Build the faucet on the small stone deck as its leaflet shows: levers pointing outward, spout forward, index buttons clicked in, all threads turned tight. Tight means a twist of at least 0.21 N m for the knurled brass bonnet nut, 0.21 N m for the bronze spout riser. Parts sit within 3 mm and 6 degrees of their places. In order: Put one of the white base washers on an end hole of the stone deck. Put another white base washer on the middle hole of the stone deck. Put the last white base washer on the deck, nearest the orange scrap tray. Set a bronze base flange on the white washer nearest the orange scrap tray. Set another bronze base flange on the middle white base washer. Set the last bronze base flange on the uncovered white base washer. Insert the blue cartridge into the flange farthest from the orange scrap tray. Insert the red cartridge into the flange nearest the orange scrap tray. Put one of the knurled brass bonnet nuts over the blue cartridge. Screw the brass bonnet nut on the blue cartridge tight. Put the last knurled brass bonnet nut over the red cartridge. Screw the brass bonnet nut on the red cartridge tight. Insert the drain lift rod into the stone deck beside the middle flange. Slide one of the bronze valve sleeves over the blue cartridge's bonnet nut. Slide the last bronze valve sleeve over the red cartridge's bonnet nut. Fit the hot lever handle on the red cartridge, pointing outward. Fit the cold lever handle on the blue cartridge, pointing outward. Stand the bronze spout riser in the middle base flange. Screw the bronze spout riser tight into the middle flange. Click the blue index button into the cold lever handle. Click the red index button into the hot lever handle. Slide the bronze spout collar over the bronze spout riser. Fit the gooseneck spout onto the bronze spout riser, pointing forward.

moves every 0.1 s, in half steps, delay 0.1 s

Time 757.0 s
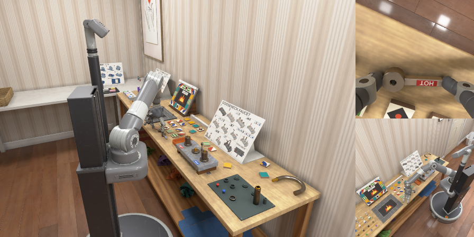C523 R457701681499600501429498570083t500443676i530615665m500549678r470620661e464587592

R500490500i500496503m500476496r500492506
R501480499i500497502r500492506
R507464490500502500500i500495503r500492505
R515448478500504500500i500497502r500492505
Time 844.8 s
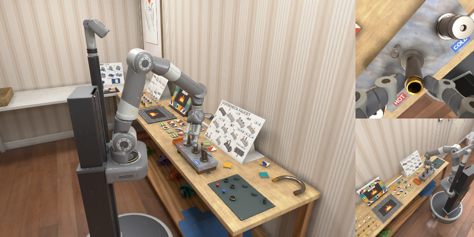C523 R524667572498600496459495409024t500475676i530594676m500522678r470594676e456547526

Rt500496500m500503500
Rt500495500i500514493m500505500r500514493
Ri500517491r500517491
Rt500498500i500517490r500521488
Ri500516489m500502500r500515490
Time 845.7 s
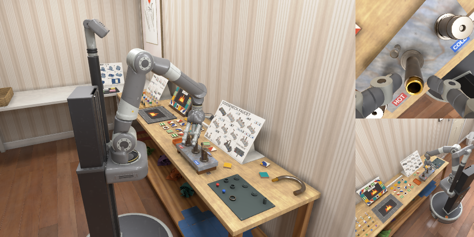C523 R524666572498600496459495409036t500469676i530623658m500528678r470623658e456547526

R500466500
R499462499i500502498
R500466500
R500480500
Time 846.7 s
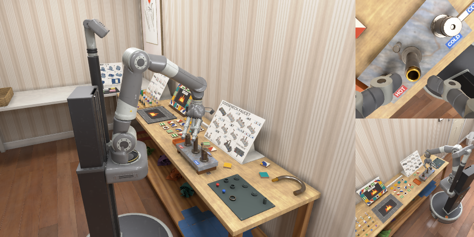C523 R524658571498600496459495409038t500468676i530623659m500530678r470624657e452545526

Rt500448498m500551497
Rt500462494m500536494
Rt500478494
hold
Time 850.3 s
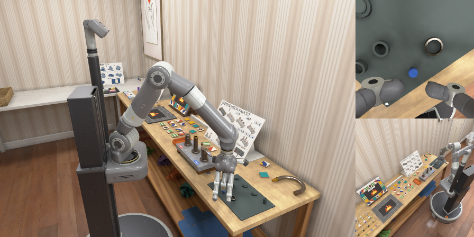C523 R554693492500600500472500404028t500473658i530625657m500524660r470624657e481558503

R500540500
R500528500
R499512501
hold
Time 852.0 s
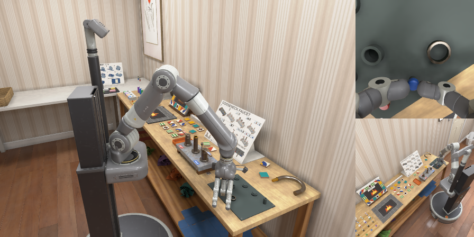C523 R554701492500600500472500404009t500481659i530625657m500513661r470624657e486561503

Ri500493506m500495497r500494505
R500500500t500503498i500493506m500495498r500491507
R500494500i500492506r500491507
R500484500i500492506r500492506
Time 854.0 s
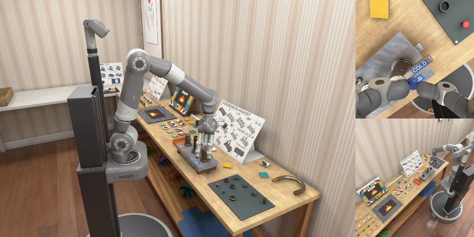C523 R537666543500600500469500405008t500481658i530600674m500513660r470600674e455546520

R490500529
hold
R501500499
hold
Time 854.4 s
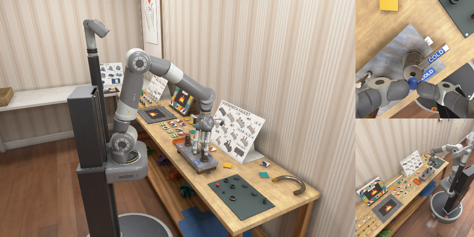C523 R535666548500600499468500405008t500481658i530600674m500513660r470600674e454546521

hold
R500500500
R500504500
R499512501501500499500
R499518501
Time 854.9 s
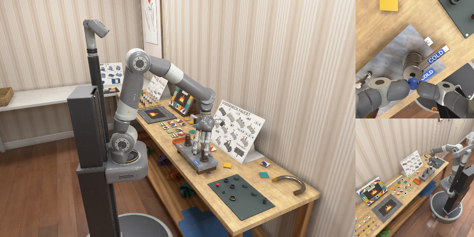C523 R535666548500600500468500405008t500481658i530600674m500513660r470600674e455546521

R500520500
R501518499
R500514500
R500508500499500499500
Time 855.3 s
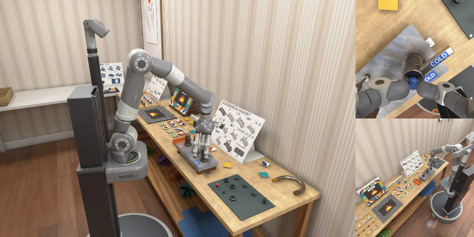C523 R535670548501600500468500405008t500481658i530600674m500513660r470600674e457546521

hold
hold
R500502500t500505498i500502499m500491495r500502499
R500504500t500512494i500505497m500481488r500504497
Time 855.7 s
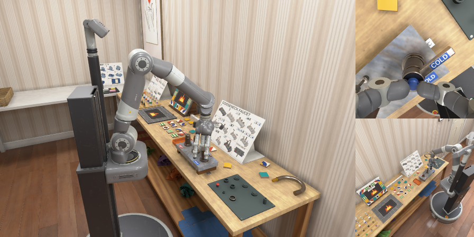C523 R535671548501600500468500405008t500481658i530600674m500513660r470600674e457546522

R500512500t500519488i500503498m500471478r500503498
R500520500t500520488i500499500m500470477r500499500
R499528499i500496502m500469477r500497502
R499534499t500521487i500496502r500496503
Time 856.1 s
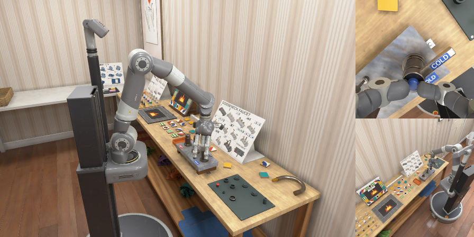C523 R535672548502600500468500405008t500481658i530603672m500513659r470603672e457547522

R499532499t500521487i500496502m500467478r500496502
R499530499
R499520499t500522487i500497501m500466477r500497501
R499510499
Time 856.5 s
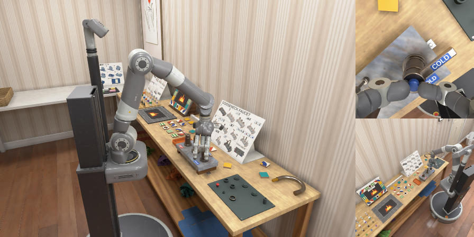C523 R535672548502600500468501405009t500482657i530598674m500514658r470598675e458547522

R499502499i500498501m500466476r500498501
R499496499
hold
hold
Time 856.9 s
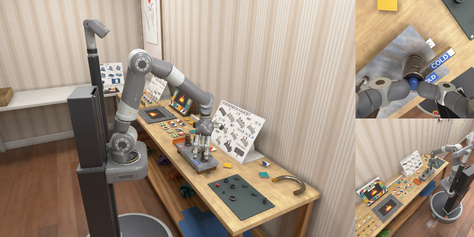C523 R535672548501600500468500405008t500482658i530596675m500513660r470596675e457547522

hold
Rt500512493m500481489
Rt500500499m500499500
Rt500498500m500501500
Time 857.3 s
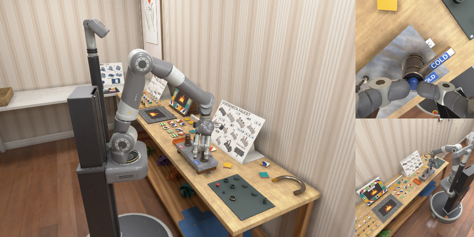C523 R535672548501600500468500405008t500482659i530596676m500512660r470596676e457547522

Rt500497500m500503500
Rt500496500m500505500
Rt500492500i500508496m500509500r500508496
Ri500516491m500509500r500518490
Rt500496500i500517490m500507500r500520488
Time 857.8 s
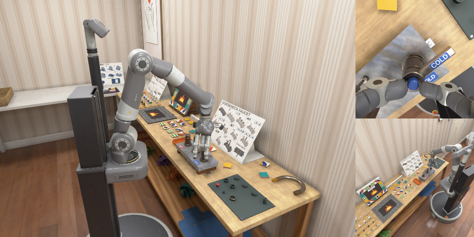C523 R535672548501600500468500405016t500477658i530597675m500517660r470597675e457546522

Ri500516490r500518488
Ri500513491r500513490
Ri500511492
Ri500507494r500505496
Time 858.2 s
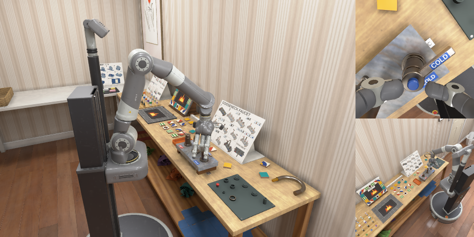C523 R535672548501600500468500405027t500473658i530617663m500524660r470620661e457546522

hold
R500498500i500502498
hold
hold
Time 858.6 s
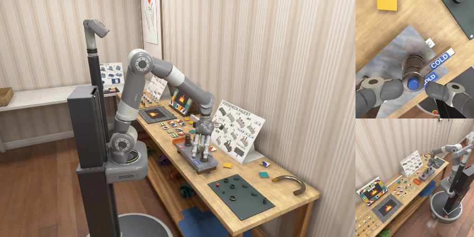C523 R535672548501600500468500405027t500473658i530624658m500524660r470625657e457546522

R500486500
R500460500
R506450478
R517462443
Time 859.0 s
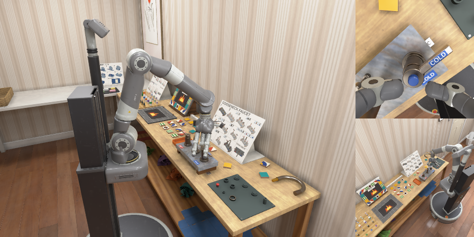C523 R535667548501600500468500405027t500473658i530624657m500524660r470625657e454546522

R527480417
R530494408501500501500
R528510409
R527530414
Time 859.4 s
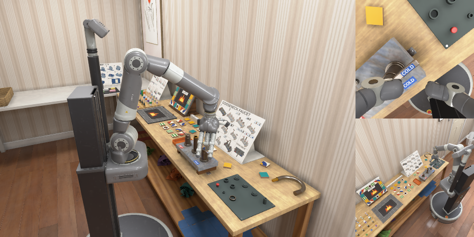C523 R540662532501600500468501405027t500473658i530624657m500524660r470624657e453545519

R525548422499500501500e544514475
R521564432
R517576443
R513582453
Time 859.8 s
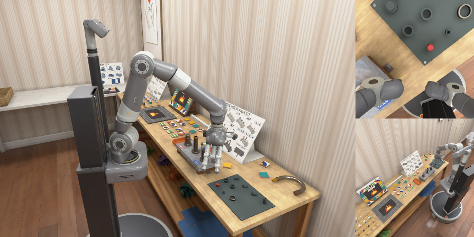C523 R545672515500600500468500405027t500473658i530624657m500524660r470624657e463548514

R511576464
R509562473
R505540483
R503516494
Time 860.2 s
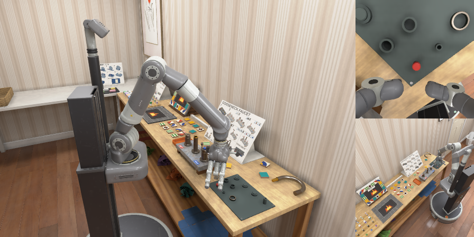C523 R548688506500600500468500405027t500473658i530624657m500524660r470624657e474554510

hold
hold
hold
R499510499
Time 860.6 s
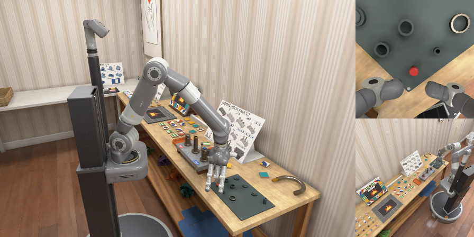C523 R548690505500600500468500405027t500473658i530624657m500524660r470624657e475554509

R497524500
R497538500
R500544500
R500538500
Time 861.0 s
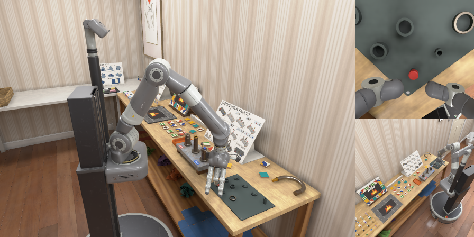C523 R548695505500600500468500405027t500473658i530624657m500524660r470624657e478556509

R500528500500500500500
R499514499
hold
hold
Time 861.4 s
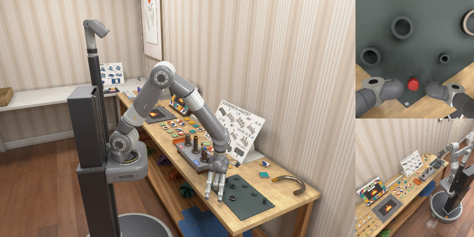C523 R548702505500600500468500405027t500473658i530624657m500524660r470624657e483558508

hold
Rt500505500m500495500
hold
Rt500505500m500495500
Rt500504500m500495500
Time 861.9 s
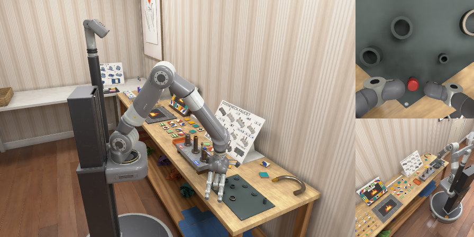C523 R548702505500600500468500405021t500476658i530624657m500521660r470624657e482558508

Rm500495500
Rt500503500m500495500
Rt500504499m500495499
Rt500504499m500495499
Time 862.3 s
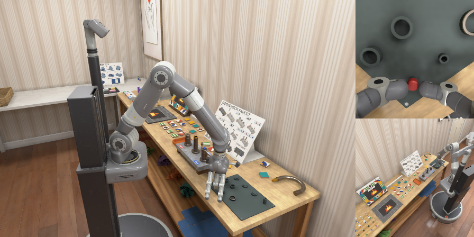C523 R548701505500600500468500405012t500480659i530624657m500515660r470624657e482558508

Rt500500499m500495500
Rt500501499i500499501m500498499
Rt500502498i500493506m500496497r500496503
Rt500503498r500492506
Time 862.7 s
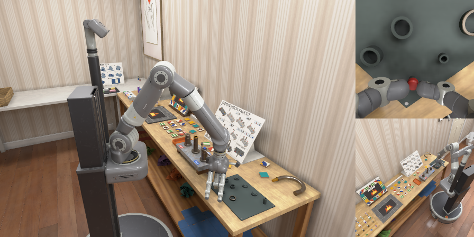C523 R548701505500600500468500405009t500480658i530624657m500512660r470624657e482558508

Rt500504498i500492506m500495498r500492507
R500492500i500492506r500492506
R500480503i500492506r500492506
R498462509i500492505r500494504
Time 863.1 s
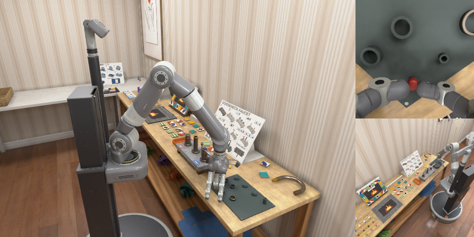C523 R548701505500600500468500405008t500481658i530615664m500513660r470617664e482558508

R492444517i500492505
R486426533i500493504r500504497
R481414548500498500500i500493504
R480408555
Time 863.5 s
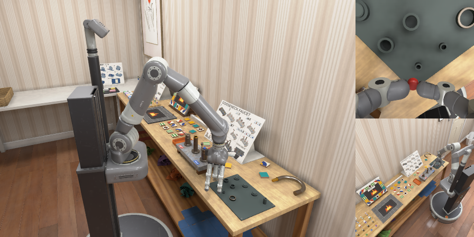C523 R546689509500600500468500405008t500481658i530606670m500513660r470606672e473553511

R479408556
R479410556500498503500
R479412559
R476420568501498501500
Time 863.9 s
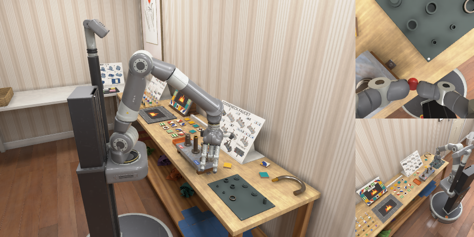C523 R541669521501600500469500405008t500481658i530601673m500513660r470606672e458547517

R471432576
R466448588
R465466595500498503500
R464484599500496503500
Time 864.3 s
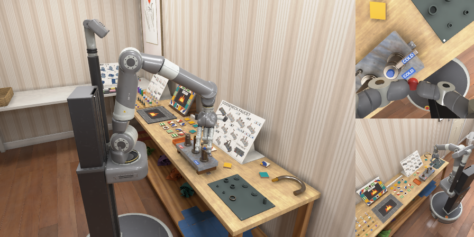C523 R535653538501600500470500405008t500481658i530601673m500513660r470606672e446544520

R464498599500496500500
R461508600
R461516600501498501500
R462526598501498501500
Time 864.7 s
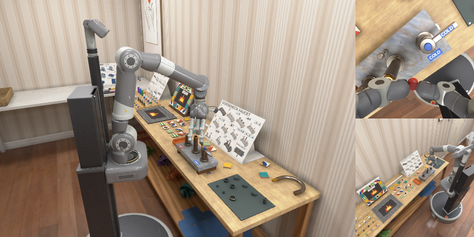C523 R527652560501600499472499404008t500481658i530601673m500513660r470606672e444544523

R463534597
R463540594503498500500
R466544588503496500500e542510519
R472540572
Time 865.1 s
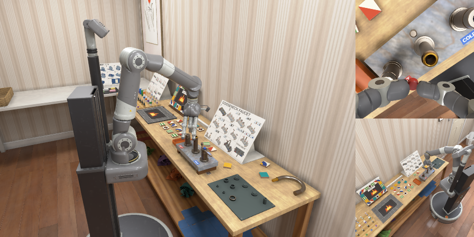C523 R518659582500600499473499404008t500481658i530601673m500513660r470606672e450545527

R480530555
R489516530
R496504507
R500500497
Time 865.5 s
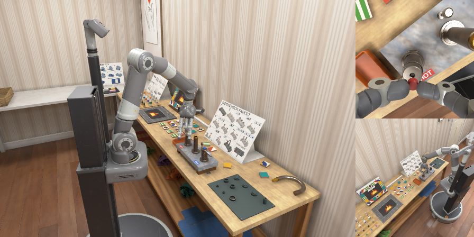C523 R513666594500600500475500403008t500481658i530601673m500513660r470606672e457547531

hold
R500502500
R500508500
R499516501497500500500i500499501m500494497
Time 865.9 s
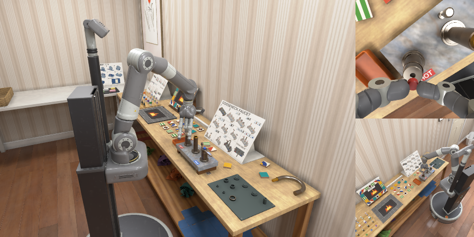C523 R513666594500600500475500403008t500481658i530601673m500513660r470606672e456547530

R499520501
R500518500
R501514499
R500512500
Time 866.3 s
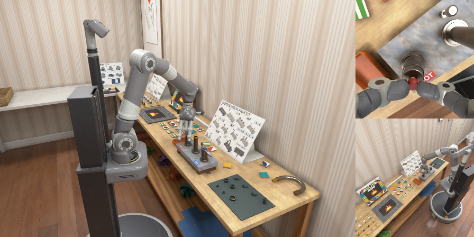C523 R513670594500600499475499403008t500481658i530601674m500512660r470606672e459548532

hold
hold
hold
R500502500t500505498i500502498m500491495r500506496
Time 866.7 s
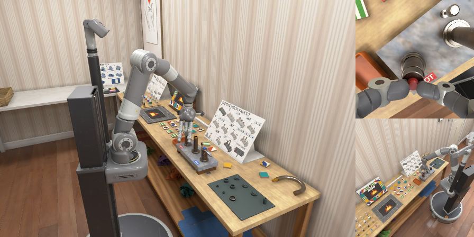C523 R513671594500600499475499403008t500481658i530600674m500512660r470606672e460548532

R500504500t500512494i500504497m500481488r500508495
R500512500t500520489i500503498m500471478r500507495
R500520500t500522486i500499501m500467474r500502498
R501528499t500523485i500495503r500498501
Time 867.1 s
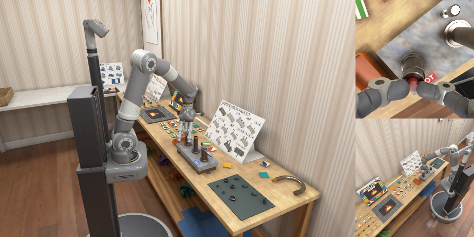C523 R513672595500600499475499403008t500481658i530603672m500513660r470612668e460548532

R499532499i500494503r500494504
R499534499i500495502r500492505
R500530497i500496502m500465476
R500520497
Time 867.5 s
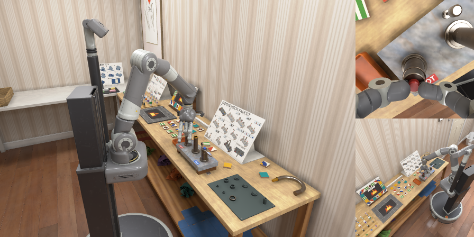C523 R513672595501600500475500403009t500482656i530597675m500514658r470605672e460548532

R498510496r500497502
R498502496
R499498499
R499498499
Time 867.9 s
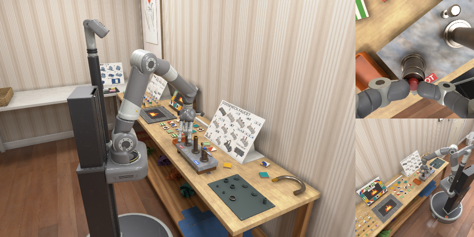C523 R513672594500600499475499403008t500481658i530595676m500513660r470602674e460548532

Rt500523484i500499500m500466473r500501499
hold
hold
R500500500t500513492m500481488r500500501
Rt500500499i500501500m500499500
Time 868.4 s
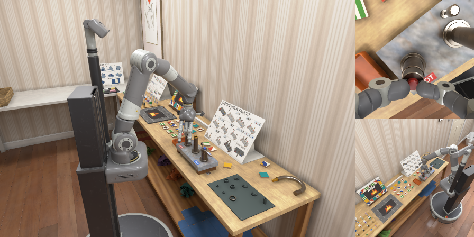C523 R513672594500600499475499403008t500481659i530594676m500512660r470602673e460548532

Rt500498500m500501500
Rt500497500m500503500
Rt500496500m500505500
Rt500493500i500508496m500509500r500506496
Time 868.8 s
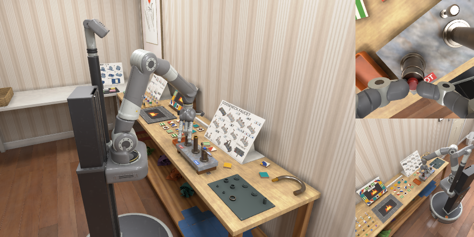C523 R513672594500600499475499403010t500480658i530595676m500513661r470602674e460548532

Rt500486500i500517491m500516500r500508495
Rt500489500i500522486m500514500r500516489
Ri500519487r500511492
Rr500507494
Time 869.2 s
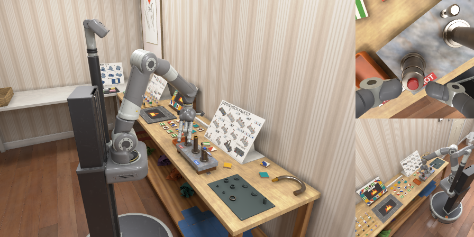C523 R513672594500600499475499403034t500470658i530610669m500527661r470610669e460548532

Rt500499500i500508493r500507494
Ri500504496r500509493
hold
Ri500502498
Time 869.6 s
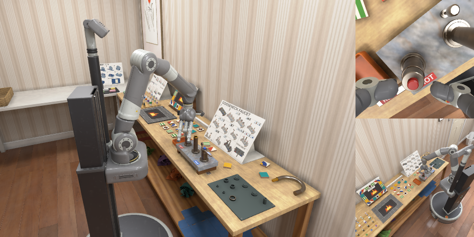C523 R513672594500600499475499403041t500467658i530622659m500531661r470621660e460548532

R501484499r500501499
R501456496r500502498
R509448476500502500500
R527462441500506500500
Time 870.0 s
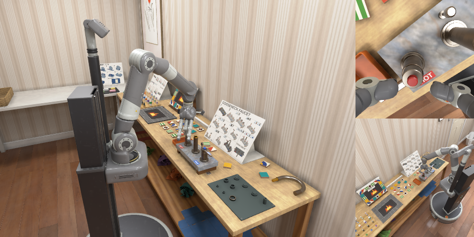C523 R513667594500600499475499403041t500467658i530624657m500531661r470623659e457547531

R538482413499508501500r500503497
R541492407500508503500
R541498407500508500500
R541500405500508500500
